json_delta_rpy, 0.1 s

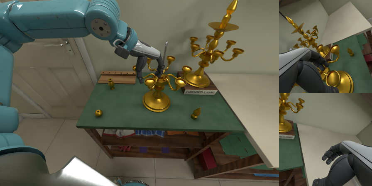R 455 -332 295, 5 12 -99, 91 -41 0, 52, tips 15 13 124, 24 80 125, 6 80 125. L 469 131 254, 1 -11 -99, -81 59 -7, 56, tips 15 -11 125, 24 -82 125, 7 -82 125. Base. Camera 171 34 489, 63 30 -72, 43 -90 0

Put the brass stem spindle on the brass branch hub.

{"right": {"grip": 0.54}, "left": {"position": {"x": 2.6, "y": 4.0, "z": 7.7}, "rotation": {"roll": -0.6, "pitch": 0.5, "yaw": 0.2}, "grip": 0.57}}
